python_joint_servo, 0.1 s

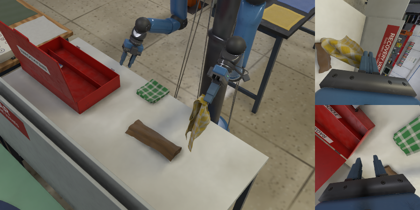R joints -2 -15 132 -8 -91 -52, 423 -234 210, 45 -12 -88, -69 58 -43, 35. L joints 20 13 139 9 -101 -95, 535 342 434, 78 12 -62, 61 9 79, 3. Torso joints 828. Base. Camera 1319 775 1305, -52 -45 -72, -68 74 3
right.servo_j([-0.039, -0.253, 2.312, -0.142, -1.594, -0.915])
right.gripper.move(0.035)
left.servo_j([0.343, 0.233, 2.428, 0.156, -1.764, -1.661])
left.gripper.move(0.003)
torso.move(0.828)
base.move(0.000, 0.000, 0.000)

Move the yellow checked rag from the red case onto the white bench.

right.servo_j([-0.035, -0.254, 2.313, -0.140, -1.593, -0.918])
left.servo_j([0.340, 0.232, 2.430, 0.153, -1.764, -1.660])
left.gripper.move(0.000)
base.move(-0.004, 0.050, 0.000)
